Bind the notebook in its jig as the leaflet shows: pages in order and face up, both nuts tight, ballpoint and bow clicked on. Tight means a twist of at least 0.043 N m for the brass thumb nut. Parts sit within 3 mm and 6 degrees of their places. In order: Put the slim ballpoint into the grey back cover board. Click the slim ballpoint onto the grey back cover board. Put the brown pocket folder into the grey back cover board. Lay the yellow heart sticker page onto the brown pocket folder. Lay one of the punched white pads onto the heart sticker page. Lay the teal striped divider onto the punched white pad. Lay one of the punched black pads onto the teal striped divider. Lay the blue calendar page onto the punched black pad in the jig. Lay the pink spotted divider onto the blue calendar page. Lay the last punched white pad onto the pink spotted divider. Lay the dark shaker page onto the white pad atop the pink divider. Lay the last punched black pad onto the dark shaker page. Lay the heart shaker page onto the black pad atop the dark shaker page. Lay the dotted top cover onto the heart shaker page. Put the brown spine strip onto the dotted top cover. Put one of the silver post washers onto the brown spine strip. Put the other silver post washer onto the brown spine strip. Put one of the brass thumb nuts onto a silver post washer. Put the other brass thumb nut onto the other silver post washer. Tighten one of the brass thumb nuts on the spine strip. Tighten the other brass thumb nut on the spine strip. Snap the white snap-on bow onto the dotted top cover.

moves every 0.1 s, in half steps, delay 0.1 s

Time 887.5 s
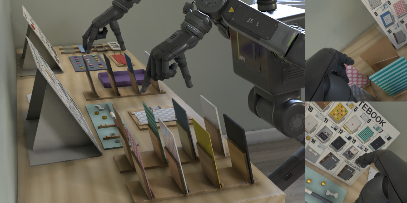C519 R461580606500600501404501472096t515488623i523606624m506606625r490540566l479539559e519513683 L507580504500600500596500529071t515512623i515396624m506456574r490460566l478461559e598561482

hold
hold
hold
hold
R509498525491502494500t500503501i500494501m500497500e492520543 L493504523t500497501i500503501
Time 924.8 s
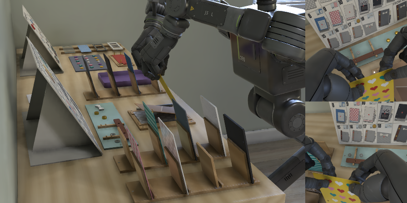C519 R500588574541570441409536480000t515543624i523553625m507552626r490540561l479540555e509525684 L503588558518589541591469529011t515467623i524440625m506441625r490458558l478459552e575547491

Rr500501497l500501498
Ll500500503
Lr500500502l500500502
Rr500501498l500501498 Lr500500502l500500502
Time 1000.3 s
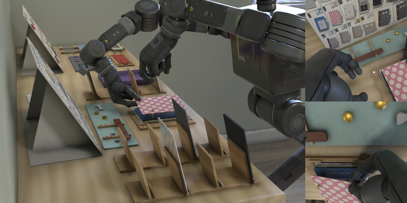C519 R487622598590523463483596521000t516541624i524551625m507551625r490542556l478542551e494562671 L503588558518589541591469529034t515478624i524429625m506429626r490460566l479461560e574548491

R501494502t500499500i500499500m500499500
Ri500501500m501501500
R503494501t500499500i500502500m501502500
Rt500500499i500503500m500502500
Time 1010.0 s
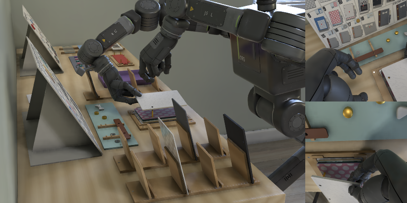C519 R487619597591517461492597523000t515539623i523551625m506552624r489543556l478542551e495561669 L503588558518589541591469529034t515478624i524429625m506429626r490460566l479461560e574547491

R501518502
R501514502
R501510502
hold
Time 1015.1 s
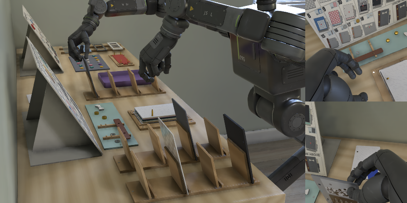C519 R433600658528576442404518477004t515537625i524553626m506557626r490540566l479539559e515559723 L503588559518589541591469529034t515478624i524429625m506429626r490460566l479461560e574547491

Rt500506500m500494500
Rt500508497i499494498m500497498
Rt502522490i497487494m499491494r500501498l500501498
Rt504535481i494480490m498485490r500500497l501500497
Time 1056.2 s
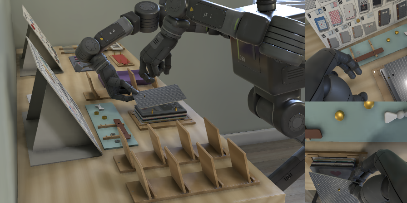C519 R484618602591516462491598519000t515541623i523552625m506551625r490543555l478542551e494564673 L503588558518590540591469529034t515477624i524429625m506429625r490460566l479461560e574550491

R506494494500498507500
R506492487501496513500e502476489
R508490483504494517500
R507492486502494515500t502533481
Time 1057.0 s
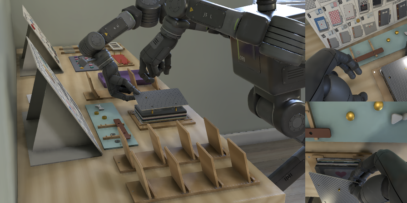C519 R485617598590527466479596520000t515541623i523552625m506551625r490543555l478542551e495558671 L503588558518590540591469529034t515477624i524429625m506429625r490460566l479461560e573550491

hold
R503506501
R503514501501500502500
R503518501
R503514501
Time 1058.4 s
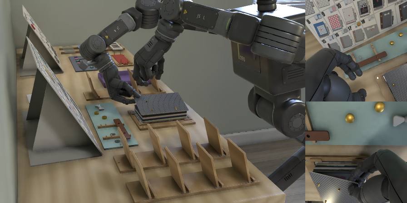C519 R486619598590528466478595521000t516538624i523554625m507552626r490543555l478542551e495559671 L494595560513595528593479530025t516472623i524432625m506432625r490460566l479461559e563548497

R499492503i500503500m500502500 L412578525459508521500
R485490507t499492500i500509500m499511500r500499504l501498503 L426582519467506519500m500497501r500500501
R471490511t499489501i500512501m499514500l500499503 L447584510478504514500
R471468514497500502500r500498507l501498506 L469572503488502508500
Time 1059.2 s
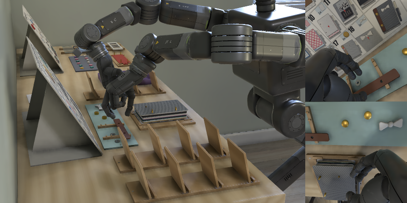C519 R481609603587533463470595512026t515527624i523567625m506568625r490541562l478540556e497552682 L474621563500600500596500527030t515476624i524431625m506431625r490460566l478461560e547556509

R549478543455502545500r500500502
R549484540455500545500r500500502l501500501
R551484539455500545500l501500501e560508630
R551484539455500545500e568520621
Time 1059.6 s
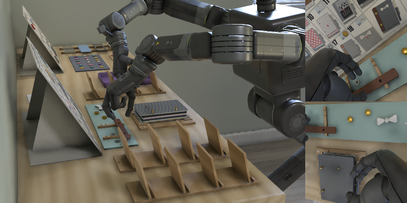C519 R490606610575544451443581486026t515526624i523567625m506568625r490540565l479540558e507551710 L474621563500600500596500528030t515476624i524431625m506431625r490460566l478461560e547556509

R552484540455500545500l500500501e577530612
R552486540456500542500
R549486540458500541500
R541490531465500534500
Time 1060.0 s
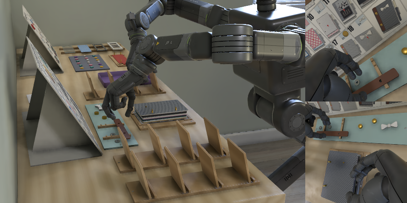C519 R499604618561548437423553466026t515526624i523567625m506568625r490540566l478539559e523559731 L474621563500600500596500528030t515476624i524431625m506431625r490460566l478461560e547556509

R531492523474500526500
R518494510485500514500
hold
hold
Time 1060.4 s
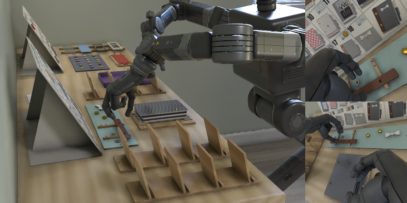C519 R503602621553546429415534459026t515526624i523567625m506568625r490540566l478540559e531564737 L474621563500600500596500528030t515476624i524431625m506431625r490460566l478461560e547556509

R502500499
hold
hold
hold
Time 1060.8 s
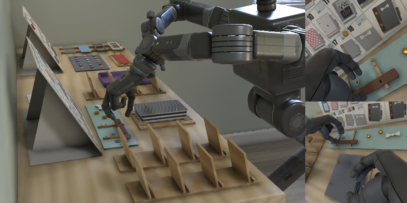C519 R503603621553546429416534459026t515526624i523567625m506568625r490540566l478540559e531564737 L474621563500600500596500528030t515476624i524431625m506431625r490460566l478461560e547556509

R503498498 L502496496
hold
hold
R503498498 L503498498
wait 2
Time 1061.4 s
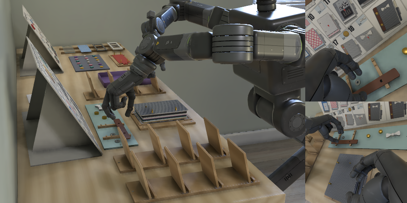C519 R504603621553546429416534459026t515526624i523567625m506568625r490540566l478540559e531564737 L474621563500600500596500528030t515476624i524431625m506431625r490460566l478461560e547556509

Rt500499501i500502501m500499500
Rt500491502i499511502m499493496
Rt500477502i497525502m499479477
Rt500468499i496532498m500478461
Rt501471497i493525496m502487459
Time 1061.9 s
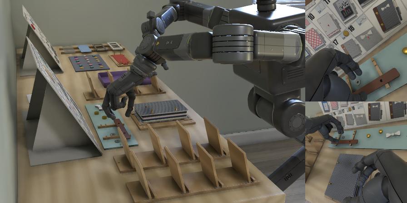C519 R504603621553546429416534459050t514505626i521592628m505546601r490540566l478540559e531564737 L474621563500600500596500528030t515476624i524431625m506431625r490460566l478461560e547556509

Rm501497478
Rm500498492
Rm500500495
hold
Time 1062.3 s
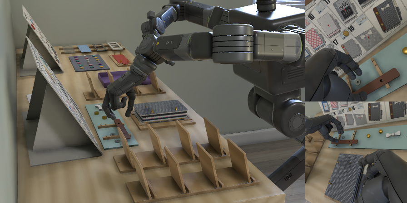C519 R504603621553546429416534459071t515488623i516605624m506543577r490540566l478540559e531564737 L474621563500600500596500528030t515476624i524431625m506431625r490460566l478461560e547556509

L503502501
L504518500
L504538500
L505550497
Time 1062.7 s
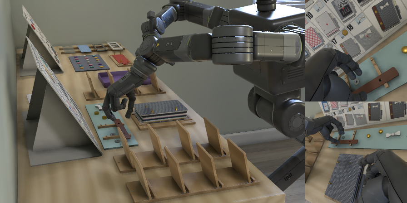C519 R504603621553546429416534459072t515488623i516605624m506544574r490540566l478540559e531564737 L475624563500600500596500528030t515476624i524431625m506431625r490460566l478461560e547558509

L505548497
L503530498
hold
hold
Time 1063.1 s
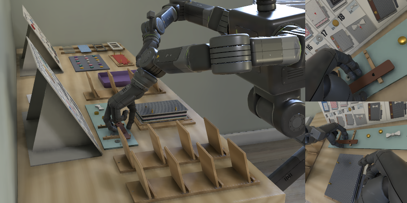C519 R504603621553546429416534459072t515488623i516605624m506544574r490540566l478540559e531564737 L475631563500600500596500528030t515476624i524431625m506431625r490460566l478461560e546562509

hold
Lt500498500m500502500
Lt500495500i500504500m500505500
Lm500505500
Lt500496500i500504500m500505500
Lt500496500i500504500m500504500
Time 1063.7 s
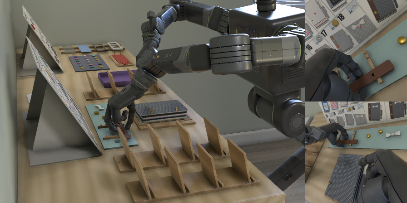C519 R504603621553546429416534459072t515488623i516605624m506544574r490540566l478540559e531564737 L475631563500600500596500528022t515472624i524434625m506435626r490460566l478461560e546562509

Li500504500
Lt501490497i499504499m500505497r500500499l500500499
Lt503476491i498510496m500512494r500500497l501500497
Lt504469487i498513495m499515493
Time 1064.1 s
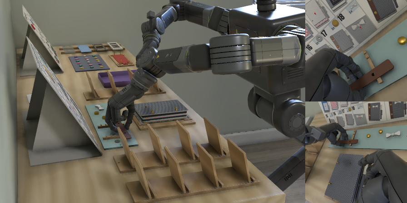C519 R504603621553546429416534459072t515488623i516605624m506544574r490540566l478540559e531564737 L475631563500600500596500528016t515469624i523437625m506438625r490460566l478461559e546562509

L503480498t503472488r500500497l501499497e503486498
L503458498500504500500t503471488i499514495m499516493r500500497l501500497e506474498
L506432501500514500500t502473488m500515493r500500497l500500498e517462489
L512418507500524500500t502475490i498512496m500513494r500500497l500500498e524458485
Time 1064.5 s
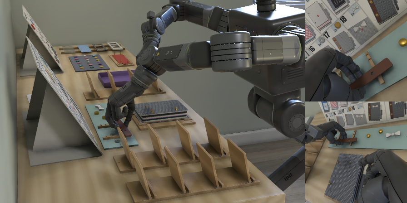C519 R503603621553546429416534459072t515488623i516605624m506544574r490540566l478540559e531564737 L475626563500600500597500526014t516467624i524438625m506439625r490460561l479461555e548558508

L527426516501538502500t501478492i498510497m499512495r500499497l500500498e531464478
L539446525500550500500t501481493i498509497m499511496l500499498
L550470530502558499500t501483494i499508498m499510496r500499498l500499498
L552484533502562499500t501485495i499507498m500509496r500499498
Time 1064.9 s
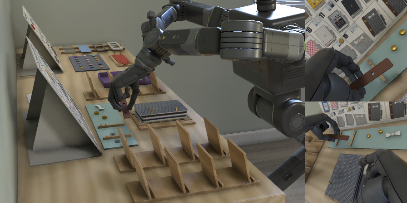C519 R504603621553546429416534459072t515488623i516605624m506544574r490540566l478540559e531564737 L480614566500600499600500499015t515467624i523437625m506438625r490459558l479460553e554553503

L553492535502562499500t500486495l500499499
L553496535500562500500r500499499l500499499
L551494536500562500500t500485495r499499499e520502483
L553494535500562500500t501481493i499509497m499510495r499499499e514502489
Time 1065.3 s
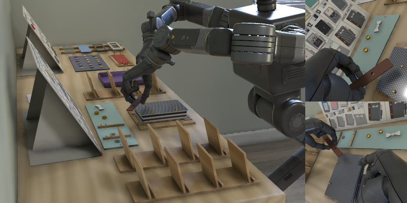C519 R504603621553546429416534459072t515488623i516605624m506544574r490540566l478540559e530564737 L490612573500600500591500458015t515468624i523438625m507439625r490458557l478459551e559554499

L553494535500562500500t501478492i499510497m499512495r500499499e509506492
L552496533502562499500t502477492i499511497e505518492
L550496534502562499500m499513495e500518496
L550500534502562499500m499512495e494520499
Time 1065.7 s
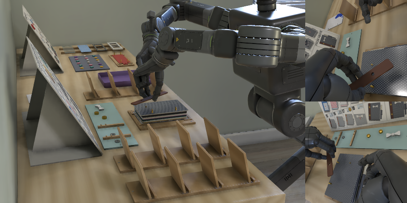C519 R504603621553546429416534459072t515488623i516605624m506544574r490540566l478540559e530564737 L500612580500600500566500425015t515468624i523438625m506439625r490457556l478458551e560556497

L545512530500556500500t501481494i499509497m499511496
L537524524500550500500t501484495i499507497m500509496
L523532514500536500500t500486496i499506498m500508497
L511536502500522500500t500488496i499504498m500507497
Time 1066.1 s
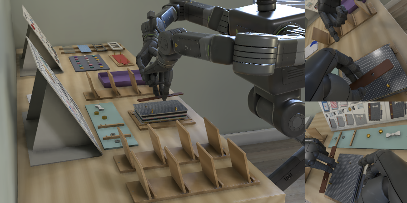C519 R504603621553546429416534459072t515488623i516605624m506544574r490540566l478540559e530564737 L508615586500600500535500406015t515468624i524438625m506439626r490457556l478458551e557562498

L504528500
L502514499502504499500i500504499
L502504499t501485495i500506498m499508496
L502500499500500500500t502479493i499509498m499511495
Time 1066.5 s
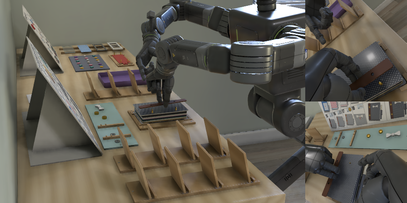C519 R504603621553546429416534459072t515488623i516605624m506544574r490540566l478540559e531564737 L509620586500600500528500404015t515468624i524438625m506438626r490457556l478458551e557565499

L502498499
Lt502479492i498509497m500512495
Lt502480493m500511495
Lt501482494i499508497m500510496
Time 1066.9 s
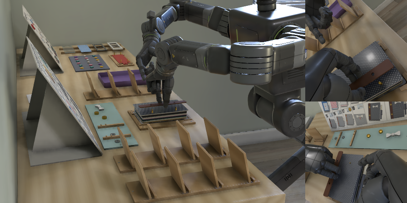C519 R504603621553546429416534459072t515488623i516605624m506544574r490540566l478540559e530564737 L509620586500600500528500404015t515468624i523438625m506439625r490457556l478458551e557565499

hold
L503498498t501483494i499507498
L505500492501502502500t501483495
L507502486501504502500t501484495i499506498m499509496
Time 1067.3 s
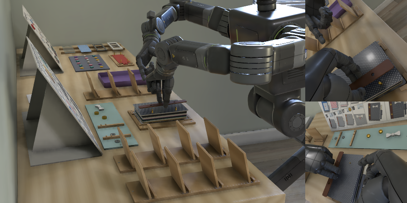C519 R504603621553546429416534459072t515488623i516605624m506544574r490540566l478540559e531564737 L509620586500600500528500404015t515468624i523438625m507439625r490457556l478458551e557565498

L508502483501504502500t501485495
L506500484
L505500490501502502500
hold
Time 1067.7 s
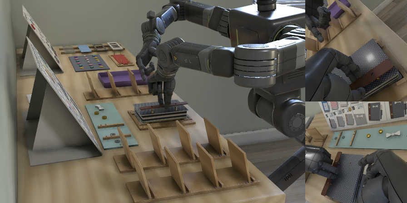C519 R504603621553546429416534459072t515488623i516605624m506544574r490540566l478540559e530564737 L510620583499600501526501403015t515468624i523438625m506439625r490457556l478458551e559566496

Lt502483495i499507498
L502498499m499510496
hold
hold
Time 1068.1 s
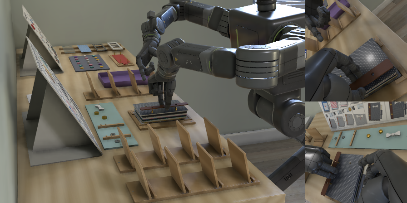C519 R504603621553546429416534459072t515488623i516605624m506544574r490540566l478540559e530564737 L510621583499600501526501403015t515468624i523438625m506439625r490457556l478458551e560566496

Lt501484495m500509496
hold
L502500499500502500500t500485495i500506498
L502506499500506500500
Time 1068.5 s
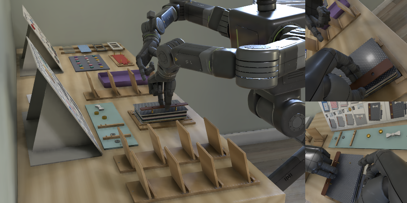C519 R504603621553546429416534459072t515488623i516605624m506544574r490540566l478540559e530564737 L510621583499600501525501403015t515468624i523438625m506439625r490457556l478458551e560566496

L502510499t500486496m500508497
L502510499
L502508499
hold
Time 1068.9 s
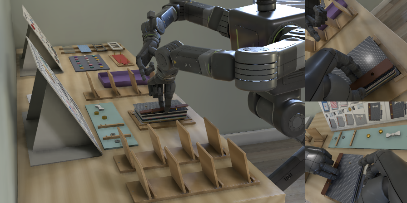C519 R504603621553546429416534459072t515488623i516605624m506544574r490540566l478540559e530564737 L510623583499600501523501403015t515469624i524438625m507439625r490457556l478458551e559568496

Lt501486496i499504499
Lm499507497
hold
Lt501487496
